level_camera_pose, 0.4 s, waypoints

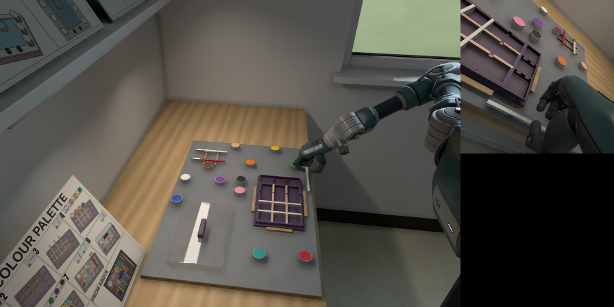R 283 755 967, -1 100 1, -98 -1 21, 6, tips 17 32 106, 18 63 108, 6 43 74, -10 40 66, -21 39 60. Base. Camera 798, 1 57 82, 100 -1 0
R571689492499600501402499521006t500500500i500500500m500500500r500500500l500500500 B500500500

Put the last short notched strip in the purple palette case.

R571693491500600500402500520007l500500499
